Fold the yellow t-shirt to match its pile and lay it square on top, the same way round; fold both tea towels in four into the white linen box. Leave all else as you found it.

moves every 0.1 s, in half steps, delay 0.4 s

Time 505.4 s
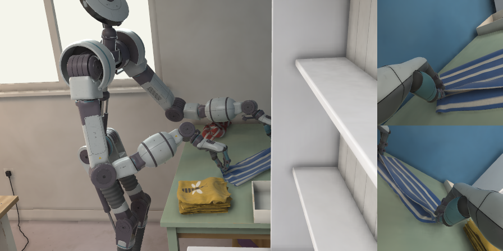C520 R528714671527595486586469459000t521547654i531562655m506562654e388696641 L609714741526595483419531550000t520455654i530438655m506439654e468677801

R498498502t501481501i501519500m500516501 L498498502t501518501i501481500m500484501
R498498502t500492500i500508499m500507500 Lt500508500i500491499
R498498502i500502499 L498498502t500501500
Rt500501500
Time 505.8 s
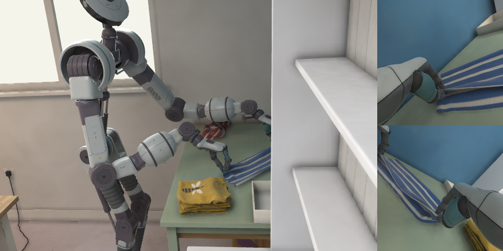C520 R528713671528595486586469459011t521543653i529573655m506576654e388696641 L609713741526595483419531550010t521458653i529428655m506428654e467677801

R498498500m500499500 L498498502
hold
hold
hold
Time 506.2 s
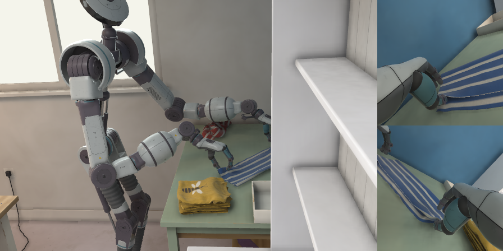C520 R528713671528595486586469459035t521530653i530585654m506586655e388697642 L609713741526595483419531550034t522470653i530415654m506415655e467677801

R501476504502496500500t500498500i500501500m500502500 L495476497500498500500t500501500i500499500m500499500
R504454507502490500500t500495500i500505500m500505500 L493454495502494500500t500505500i500496500m500495500e492508492
R507442511500482500500t500492500i500508500m500508500 L488444492502488500500t500508500i500493500m500492500
R507456513500476502500i500506500 L483458489500484502500
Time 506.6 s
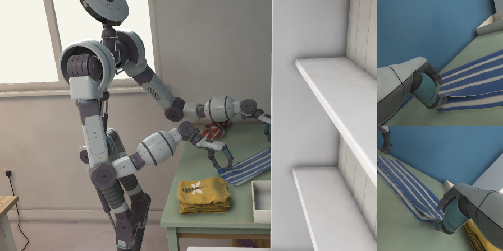C520 R528713671528595486586469459034t521531653i530585655m506585655e387697642 L608713742526595483419531550034t522469653i530415654m506415655e467677802

R513472513498472502500e527484449 L480474486500480502500
R518490514499468504500 L480488486503480503500
R522500514497468505500 L480500484503480505500
R523502513499468504500 L478500484501480506500
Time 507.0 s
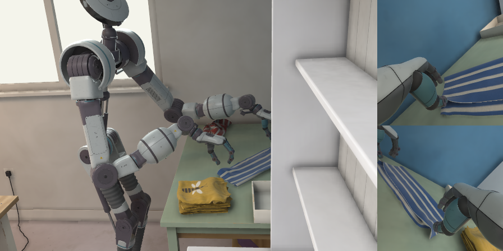C520 R529703674529595490590469470048t521524653i530592655m506592655e391695637 L606703740527595486415530544047t522476653i530408654m506408655e465679799

R526500515499466506500 L476500483501480506500
R528500514499466506500 L476500483503480505500
R533500511499466506500 L475500479503480505500
R535502511497466507500 L472502478501480506500
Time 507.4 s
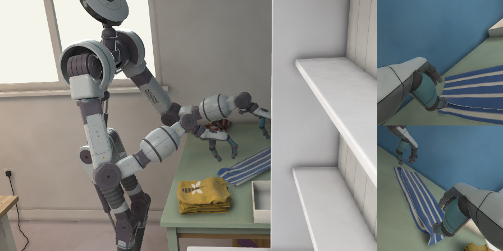C520 R533702677528596494596472491049t521523653i530593655m506593655e398691626 L601702737525596490409527531049t522477653i530408654m506407655e460684792

R537502510499466504500 L472500478501480506500
R541502511499466504500 L472500476504480507500e489508472
R543502509499468506500 L470500474504480507500e496502493
R547500510499468506500 L470500474501480506500e501500506
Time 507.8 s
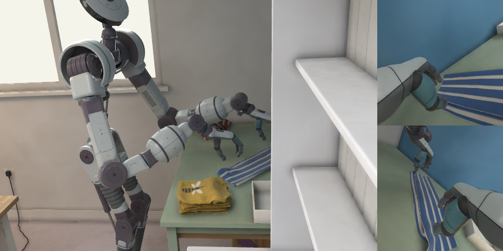C520 R540701680524597498596476516049t521523653i530593655m506593655e408685616 L596702733523597494404524518049t522477653i530408654m506407655e456687783

R551502509499466506500 L468500475501480506500e502500508
R553500509499466506500 L465500473501480506500e505498505
R557498508499466504500 L464496469501480506500e506496501
R561500507499466504500 L462502468502480508500e501500485
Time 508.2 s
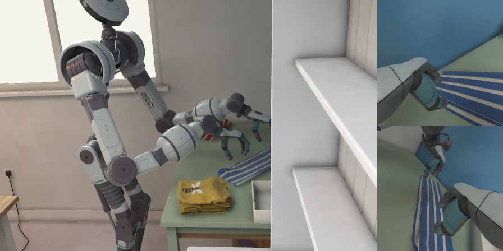C520 R548702682521598502590480538049t521523653i530593655m506593655e421677609 L589701728519598498402519504049t522477653i530408654m506407655e455689780

R563502506497468507500 L460502466502480508500e502502483
R565500506497468507500 L459500464501482506500e508498490
R569500507497468507500 L460498466501482506500e514494497
R571498506499468504500 L460500466502482508500e515494493
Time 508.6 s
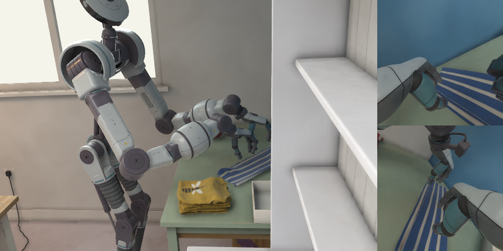C520 R560702684516599504579484559049t521523653i530593655m506593655e436667606 L581702723515599501402515489049t522477653i530408654m506407655e455689779

R567500505499470504500 L462500468502482508500e511496483
R559502505499474504500 L464502469501484506500e509498486
R548498504498480502500 L470498474501488504500e513496493
R538498504498484502500 L477500481501492504500e512494497
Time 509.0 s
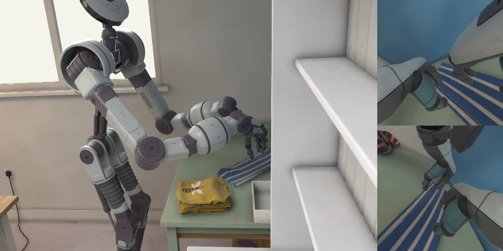C520 R574701686511599506563489577049t521523653i530593655m506593655e453657610 L573701715511599504404512476049t522477653i530408654m506407655e456688778

R521498501 L487500489501494504500e509496496
L495498497500498502500
hold
hold
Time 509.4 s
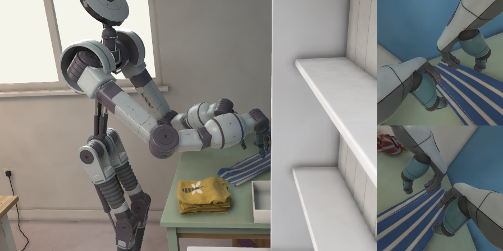C520 R584702687507600506550491586049t521523653i530593655m506593655e465650619 L566702710508600505406509467049t522477653i530408654m506407655e458688776

hold
hold
R500502502 L500504500
hold
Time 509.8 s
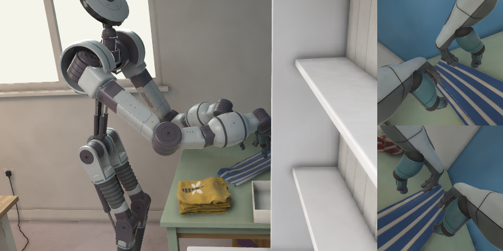C520 R585701686507600506550491586049t521523653i530593655m506593655e466650619 L565701710507600506406509466049t522477653i530408654m506407655e459687776

R500500500 L500502500
hold
hold
hold
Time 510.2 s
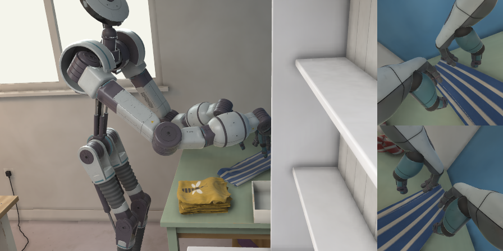C520 R585701687507600506550491586049t521523653i530593655m506593655e467650620 L565702710507600506406509466049t522477653i530408654m506407655e459687776

R502508500498498500500t500501500i500499500m500499500 L509506494498502502500t500499500i500501500m500502500
R505518497497494503500 L515514486498504502500
R507526496495492505500 L521522483497506505500m500501500
R509532496495492505500 L521530483497506505500e519490504
R506538501495494503500 L516534488495506505500e515492513
R504542501497494503500 L509540494497506503500e503498512
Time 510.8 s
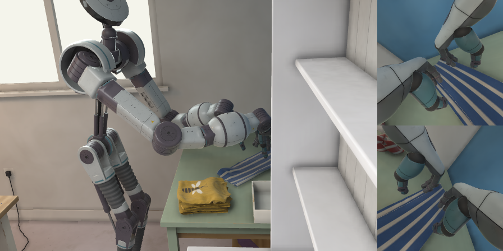C520 R585703686506600505548492587048t521523653i530592655m506592655e467649621 L567703708506600505406507467048t522476653i530408654m506408655e459687775

R500540500497496503500 L502540498497504503500
R500532500 L500532498
R500526500 L500526500
R500524500 L498524500
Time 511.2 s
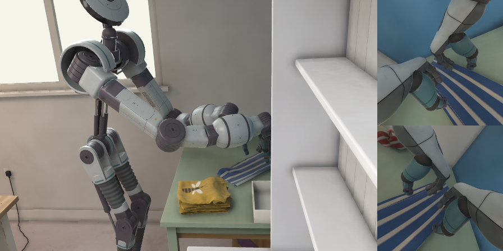C520 R586711686503600502544497590048t521524653i530592655m506592655e471648626 L570711706502600503404503471047t522476653i530408654m506408655e462686775

R500512500500500500500 L500512500
hold
hold
hold
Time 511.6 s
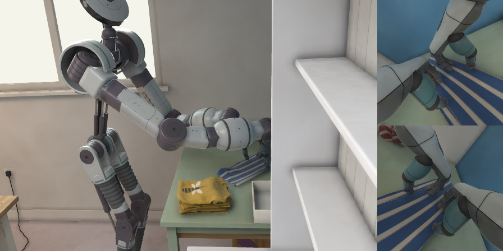C520 R586717686502600502543498590048t521524653i530592655m506592655e471649629 L570717705502600502404502472047t522476653i530408654m506408655e460686776

L500502500
R500502500 L500504500
R500506500 L500506500
R500508500 L500508500
R500508502 L500508500
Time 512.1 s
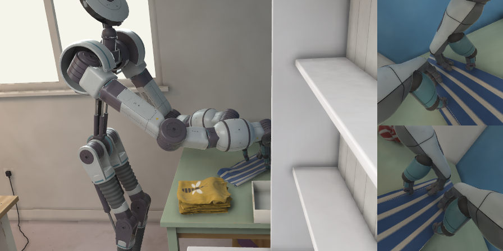C520 R586717686502600502543498590048t521524653i530592655m506592655e471649629 L570717705502600502404502472047t522476653i530408654m506408655e460687776

R500506502 L500506500
R500508500 L500506500
R500508500t500501500 L500508500
L500510500
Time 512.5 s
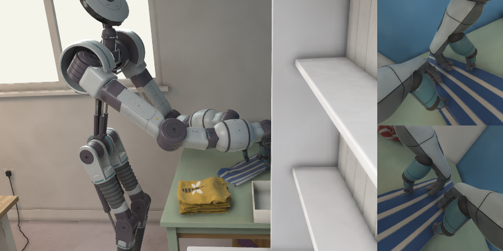C520 R586719686502600502543498590048t521524653i530592655m506592655e471649630 L570719705502600502404502472047t522476653i530408654m506408655e460687776

hold
hold
Rt501504500i500497500m500496500 L502508502t500497500i500503500m500504500
R502508498t501506500i500495500m500495500 Lt500496500i500504500m500506500
